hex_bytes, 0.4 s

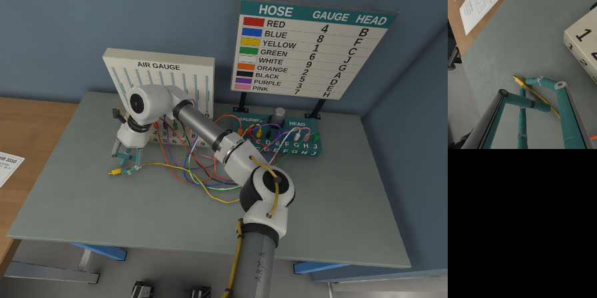R -298 665 342, -47 86 -19, 80 51 31, 44, tips 0 53 154, 14 7 200, -13 8 200. Base. Camera 692, 5 84 54, 100 -6 0

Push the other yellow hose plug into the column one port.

7FD83487D800800800C07800800800800800800800800800800800800
